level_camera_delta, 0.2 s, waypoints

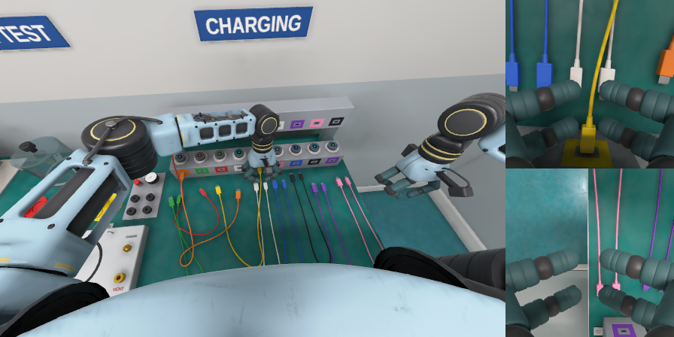R 379 412 185, 2 98 -20, -99 0 -10, 14, tips 19 -15 109, 19 15 109, -19 15 109, -19 -15 109. L 29 516 283, 1 96 -27, -98 -3 -18, 13, tips 19 15 109, 19 -14 109, -19 -17 109, -19 15 109. Base. Head -6 57. Camera 1331, 0 84 54, 100 0 0

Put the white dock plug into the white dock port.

R500500500500500500501t500500500i500500500m500500500r500500500 L500499499500500500501t500500500i500500500m500502500r500501500 B500500500
